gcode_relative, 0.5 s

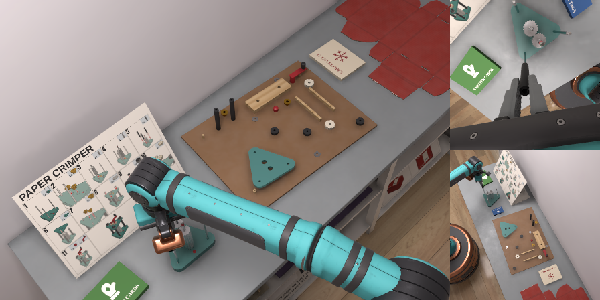R 484 379 217, 0 0 -100, -5 -100 0, 13. Camera -152 376 1403, 55 -14 -82, -34 -94 -7

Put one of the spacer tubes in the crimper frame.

G91 G1 X0.2 Y-0.1 Z-3.3 A0.0 B0.0 C0.0 S0.0
